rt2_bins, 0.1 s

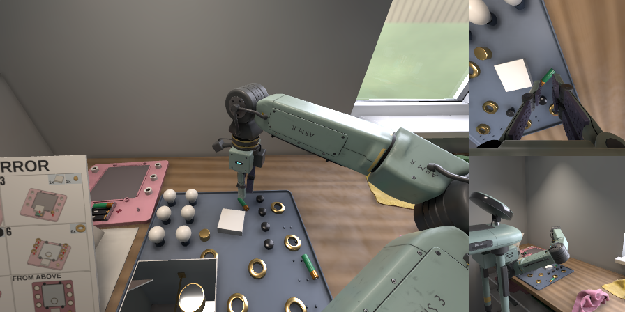R 625 -27 70, 0 0 -100, 92 -39 0, 19. Base. Camera 244 0 443, 83 0 -56, 0 -100 0

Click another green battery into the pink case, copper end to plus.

0 128 128 131 128 128 92 214 128 128 128
